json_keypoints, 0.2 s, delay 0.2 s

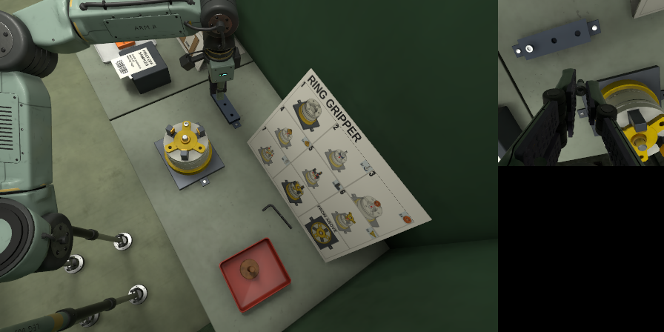R 709 210 161, 1 1 -100, -17 -98 -1, 10. Base. Camera 537 -190 760, 24 27 -93, 90 -42 11
{"arm": {"points": [707.6, 209.1, 281.5, 711.4, 224.8, 161.6, 706.2, 195.0, 161.3]}, "base": [0.0, 0.0, 0.000]}

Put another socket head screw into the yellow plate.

{"arm": {"points": [655.6, 151.7, 303.7, 649.6, 159.1, 183.7, 662.1, 142.9, 183.8]}, "base": [-0.1, 0.1, 0.000]}
